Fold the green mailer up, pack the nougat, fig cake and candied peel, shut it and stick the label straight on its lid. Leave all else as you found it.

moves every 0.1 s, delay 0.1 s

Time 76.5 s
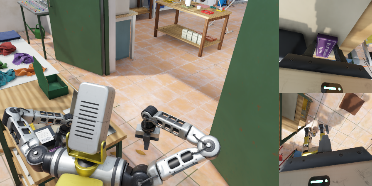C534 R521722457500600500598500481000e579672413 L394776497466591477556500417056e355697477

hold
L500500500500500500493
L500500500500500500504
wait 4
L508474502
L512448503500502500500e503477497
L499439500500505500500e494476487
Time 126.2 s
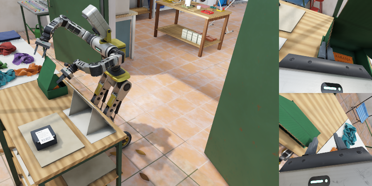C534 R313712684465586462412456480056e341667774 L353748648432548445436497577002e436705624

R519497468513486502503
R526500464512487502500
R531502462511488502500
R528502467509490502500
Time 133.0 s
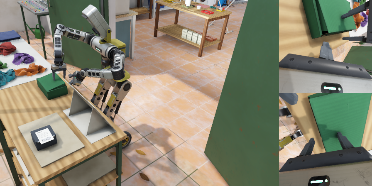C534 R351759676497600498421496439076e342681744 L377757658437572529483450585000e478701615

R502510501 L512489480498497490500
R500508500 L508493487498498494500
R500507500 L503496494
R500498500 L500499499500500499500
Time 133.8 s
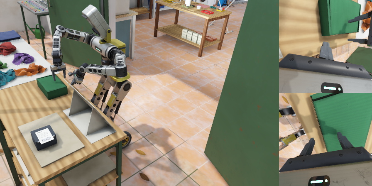C534 R351756676500600500421500439075e342680745 L382752651445580524473456586000e480699616

hold
hold
R500498500e501495499 L500498500e500495501
R500493500e501490499 L500492500e500489500
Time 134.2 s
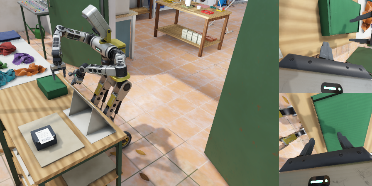C534 R351756676500600500421500439075e342679745 L382753651445580524473456586000e480698616

R500485500e501484500 L500484500e500483500
R500478500e501480501 L500478500e501480500
R500476500e500479501 L500476500e501480500
R500476500e500478501 L500477500e501479500
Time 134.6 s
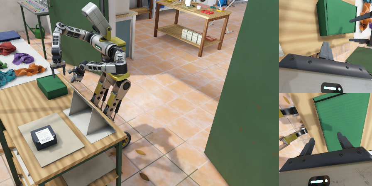C534 R351748676500600500421500439075e343671745 L382745651445580524474456586000e481690616

R500480500e500479500 L500480500e500480500
R500480500e500480500 L500480500e500480500
R500481500e500481500 L500481500e500480500
R500481500e500481500 L500482500e500481500
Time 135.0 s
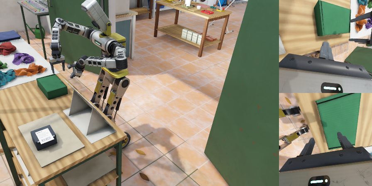C534 R351739676500600500421500439075e343662745 L382735651445580524473456586000e481681616

R500486500e499483499 L500486500e500482500
R500494500e499490499 L500493500e500489500
hold
hold
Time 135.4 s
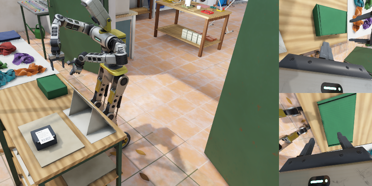C534 R351734676500600500421500439075e342657745 L382730651445580524473456586000e480676616

hold
hold
hold
L500500500 B500500504
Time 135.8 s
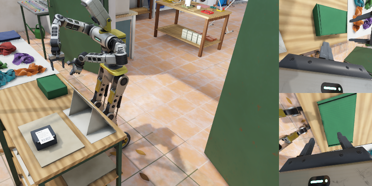C534 R351734676500600500421500439075e342657745 L382730651445580524473456586000e480676616

B499500511
B497500519
B496500527
R501499499 L501500500 B496500535
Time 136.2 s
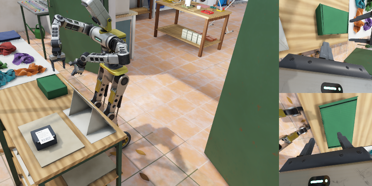C534 R356734672500600500424500435075e343657739 L388730648444580521469456584000e488676618

B496500542
B495500549
R501500500 B493499556
L501499500 B493499561
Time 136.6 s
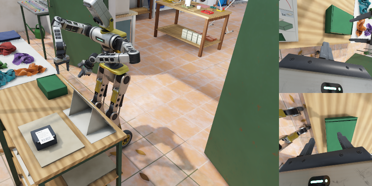C534 R369734660500600500435500424075e346657725 L404730642441580512456456578000e508676627

B493500566
B492500571
B491499574
B491499577
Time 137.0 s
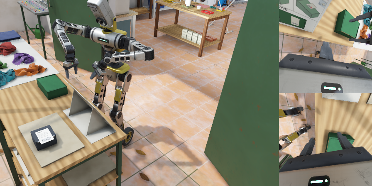C534 R391734647500600500453500412075e355657706 L430730637440580499441456567000e534676646

R500500500 L500500500 B491499579
B491500580
B491500580
B491499580
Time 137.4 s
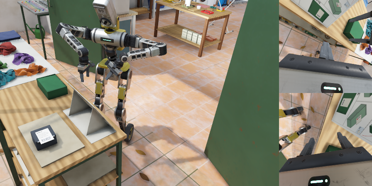C534 R419734639500600500476500403075e369657687 L459730639442580485426456550000e557676673

B491499579
B491499576
B492500573
B492500569
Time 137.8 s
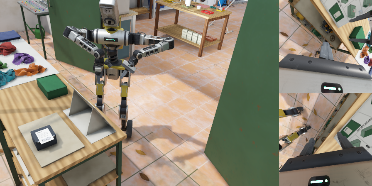C534 R447734638500600500500500400075e387657673 L485730647447580471416456531000e573676703

B493499564
B493499559
L499500500 B494500553
B495500547
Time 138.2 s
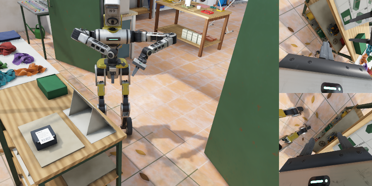C534 R468734642500600500518500402075e403657665 L504730658453580462412456515000e580676730

R499500500 B496500540
B496500532
L499500500 B497500524
L499500500 B498500516
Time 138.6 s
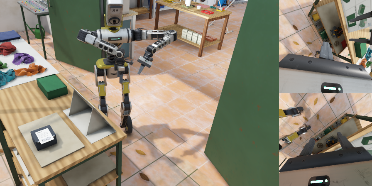C534 R479734645500600500528500404075e412657662 L514730665458580457411456506000e582676744

L499500499 B499500508
R499500499 B502500503
B509500504
B517500508
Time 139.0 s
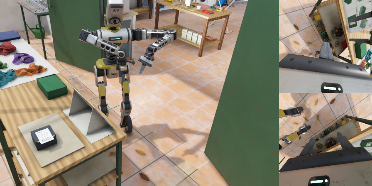C534 R481734645500600500530500405075e414657659 L515730665459580456410456504000e582676745

R501501499 B526500512
B534500516
B541501519
B547501522
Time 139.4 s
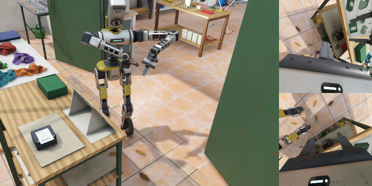C534 R491734633500600500535500406075e423657644 L524730655461580454410456500000e587676738

B553501525
R501500500 B558502528
B562502530
B565502531
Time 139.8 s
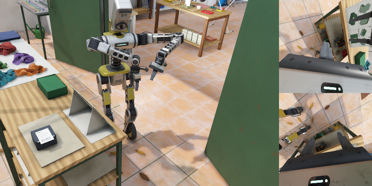C534 R511734612500600500542500409075e442657618 L542730637465580451411456492000e598676725

B567502531
B568502532
B568502532
B566502532
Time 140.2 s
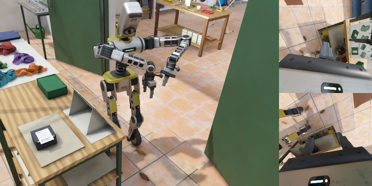C534 R536734590500600500551500414075e467657589 L564730618470580448412456484000e611676711

B564502531
B562502529
B558501527
B552501525
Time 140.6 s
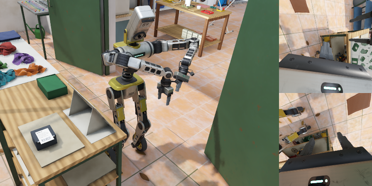C534 R561734572500600500559500419075e492657565 L587730602474580446414456476000e624676700

B546501522
B540501519
B532500516
R499500500 B524500512
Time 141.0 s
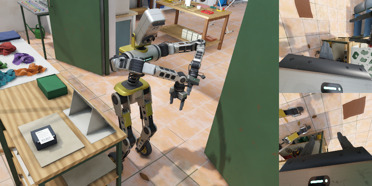C534 R578734562500600500564500423075e510657551 L602731594478580444415456470000e633676693

B517500508
B509500504
hold
hold
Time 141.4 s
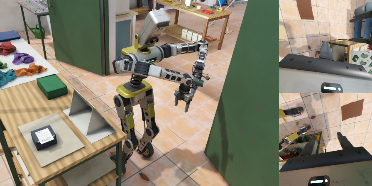C534 R582734559500600500565500424075e514657547 L606730592479580444416456469000e636676692

hold
hold
hold
Re499506497
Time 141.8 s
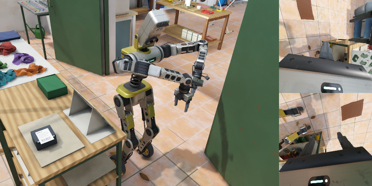C534 R582734560500600500565500424075e514657547 L606730592479580444416456469000e636676692

Re497515492
Re497522489
Re498524490
Re497525491
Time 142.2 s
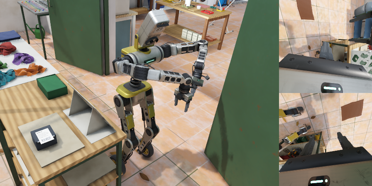C534 R582734560500600500565500424075e513666543 L606730592479580444416456469000e636676692

Re498523493
hold
hold
hold
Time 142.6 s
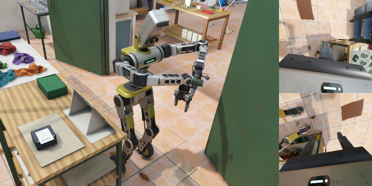C534 R582734560500600500565500424075e512671541 L606730592479580444416456469000e636676692

R474503487499512504497
R447505474499525507494
R437506470499529508500
R438506471499529509496
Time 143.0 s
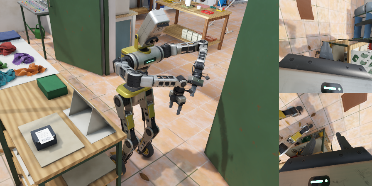C534 R564736551492600500540503408069e498671536 L605730592479580444416456469000e636676692

R439506472499529510500
R438506472499529509500
R438505472499529509500
R438505472499528510494
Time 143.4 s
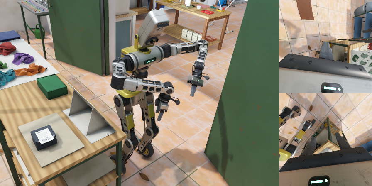C534 R536738538480598505495504400065e476673533 L606730592479580444416456469000e636676692

R439506472497528510500
R439506471495528510500e458502507
R439505471493527511500
R439505471492526512494
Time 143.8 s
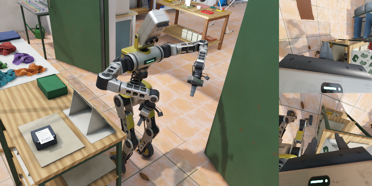C534 R509741526468594510454494411059e457675536 L606730592479580444416456469000e636676692

R439505471491526512500
R439505471491526512497
R439505471491526512500
R439505471491526512497
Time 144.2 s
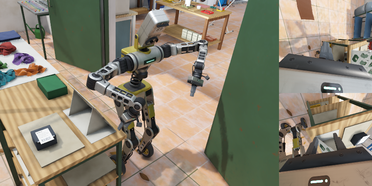C534 R482743513457589513426473438050e445679541 L606730592479580444416456469000e636676692

R438505472491526512500
R438505475490526513497e487504508
R436505481487524513500e485504509
R434504485485522514497
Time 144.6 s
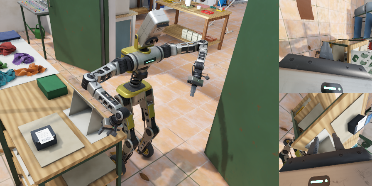C534 R454745503447583519416451476044e437681545 L606730592479580444416456469000e636676692

R432504489485522514500
R433504491485522514497
R433504492484521515500
R433504492484521515497
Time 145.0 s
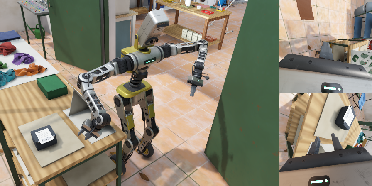C534 R425747499437575520427434517038e430685550 L606730592479580444416456469000e636676692

R433504492484521515500
R435504492485520514500
R446503493487517512500
R460501494490512509500
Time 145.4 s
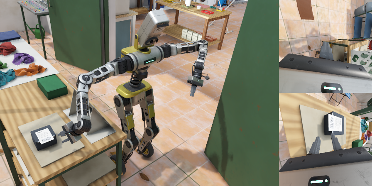C534 R397749496430566526452429551035e431686549 L606730592479580444416456469000e636676692

R479500495494506505500
hold
hold
hold
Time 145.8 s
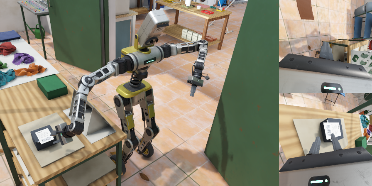C534 R392749495428564527458429557035e433687547 L606730592479580444416456469000e636676692

R492504505
R485509509
R482511511
R483511510
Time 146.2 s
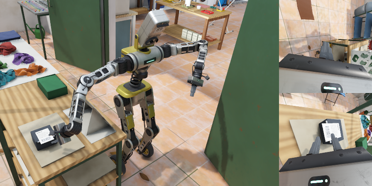C534 R386752498428564527458429557035e431688550 L606730592479580444416456469000e636676692

R483512508
R484513506
R487511505
R491508504
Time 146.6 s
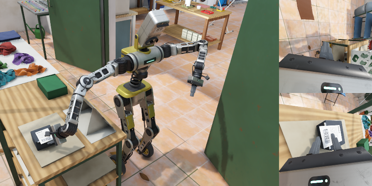C534 R379758502428564527458429557035e430689550 L606730592479580444416456469000e636676692

R494502503
R497496503
R498492503
R499490502
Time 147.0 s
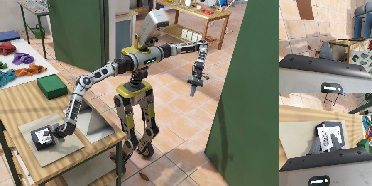C534 R378757503428565526458430557036e428689552 L606730592479580444416456469000e636676692

R499493502500500501497
R499498501
hold
R500500499500500500467
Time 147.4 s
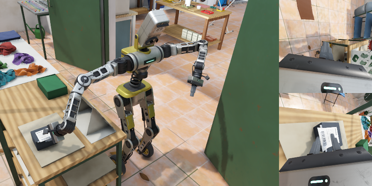C534 R377755503428564526458429557033e427688553 L606730592479580444416456469000e636676692

R500500500
hold
hold
hold
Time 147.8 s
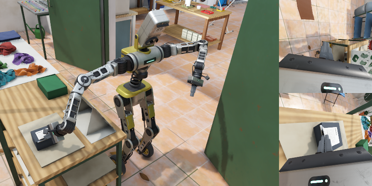C534 R377755503428564526458429557000e427688553 L606730592479580444416456469000e636676692

hold
R500495500
R499490501
R498487503
R496485505
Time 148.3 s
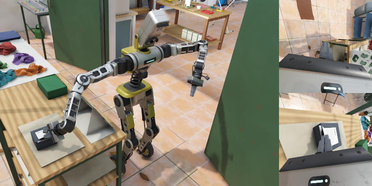C534 R377752504428564526458429557000e424688556 L606730592479580444416456469000e636676692

R496484506
R496484506
R496484506
R496483506
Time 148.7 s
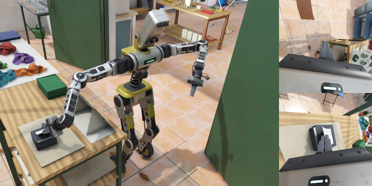C534 R375745506428564526458430557000e420688561 L606730592479580444416456469000e636676692

R498474503
R500467499
R501478499
R500493500501501500500
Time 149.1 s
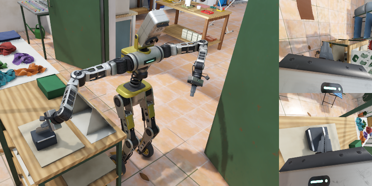C534 R375733507428564526458430558000e418688564 L606730592479580444416456469000e636676692

hold
hold
R525494484496495502500 L486489516507504502500
R549487469492490503500 L473479532513509503500
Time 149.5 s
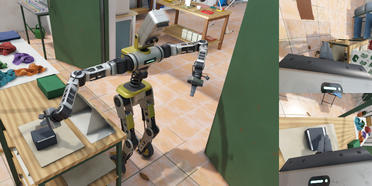C534 R376732506428564526458429557000e418688563 L605730593478581445416456469000e636675692

R557485465491489504500 L469475538515510504500
R556485466491489503500 L468475538515510504500
R556485465492488502500 L468474538515511504500e497486501
R556486465493487502500 L469475537515511505500e497485498
